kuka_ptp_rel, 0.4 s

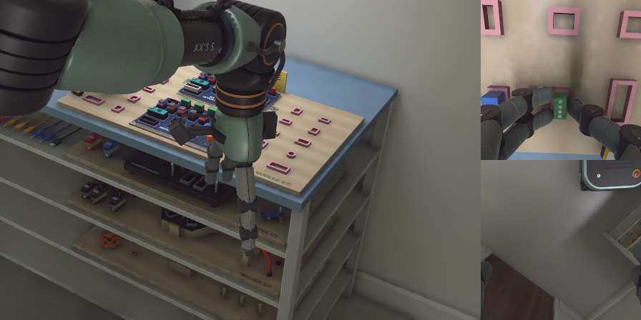R joints -24 88 132 72 -74 -46, 327 -369 1069, 0 0 -100, 0 100 0, 126, tips 0 -75 146, 12 74 147, -12 74 147. L joints -31 47 93 46 -61 47, 248 482 818, 0 0 -100, -71 -70 0, 12, tips 0 14 145, 12 -15 146, -12 -14 147. Torso joints 877. Base. Camera 127 -1007 1584, 26 79 -55, 96 -27 6

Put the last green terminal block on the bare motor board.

R: PTP_REL {A1 -0.26, A2 0.56, A3 0.00, A4 0.19, A5 0.54, A6 0.17}
L: PTP_REL {A1 -0.85, A2 1.26, A3 1.03, A4 1.09, A5 0.33, A6 1.15}
L: GRIP(0.0)
L: SET_thumb({thumb_x 0.0, thumb_y -10.0, thumb_z -4.5})
L: SET_index({index_x 0.0, index_y 6.5, index_z -2.6})
L: SET_middle({middle_x 0.0, middle_y 7.3, middle_z -3.5})
